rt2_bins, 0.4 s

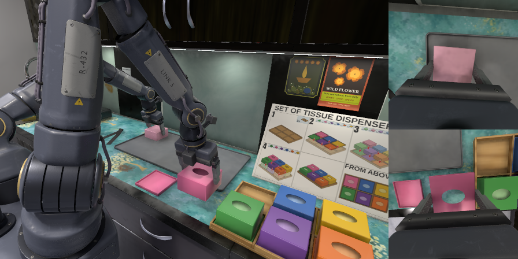R 390 -286 109, 30 0 -95, 2 -100 0, 100. L 696 183 39, 29 0 -96, -3 -100 0, 89. Base. Camera -81 -565 462, 78 51 -36, 55 -83 3

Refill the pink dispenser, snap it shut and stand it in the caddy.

0 128 128 128 128 128 128 56 126 126 131 128 128 128 58 128 128 128
